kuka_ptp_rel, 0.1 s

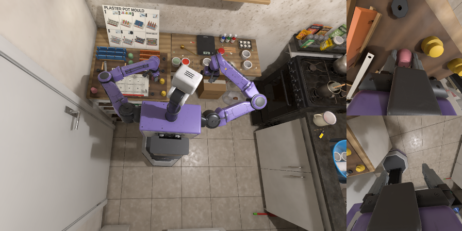R joints 122 69 82 126 67 126 -167, 380 -247 229, 0 0 -100, 0 -100 0, 94. L joints 75 43 96 108 -67 -108 42, 467 133 24, 0 0 -100, -84 -54 0, 42. Torso joints 732. Base. Camera -183 57 1193, 28 -8 -96, 5 -99 10

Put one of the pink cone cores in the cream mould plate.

R: PTP_REL {A1 0.02, A2 0.05, A3 0.01, A4 0.05, A5 0.00, A6 0.02, A7 0.00}
L: PTP_REL {A1 2.00, A2 0.17, A3 -0.01, A4 0.44, A5 2.44, A6 -1.26, A7 0.92}
L: GRIP(31.6)
